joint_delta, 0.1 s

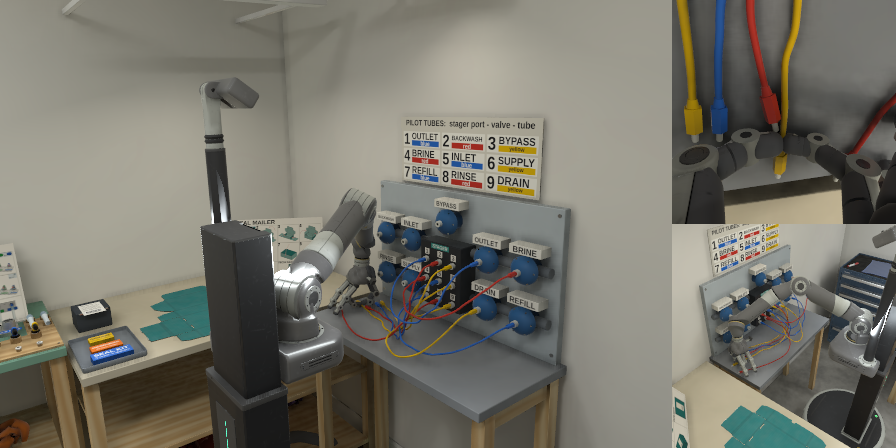R joints -20 59 28 72 -43 63 -133, 598 414 3, -3 5 -100, -97 22 4, 0, tips 0 -12 157, 30 117 163, 0 6 159, -30 118 162. Torso joints 720. Base. Camera -611 -1155 810, 56 80 -23, 81 -58 -4

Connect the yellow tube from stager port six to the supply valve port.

R501502500501501500500500t500512493i500492505m500483488r500492505 B500500500
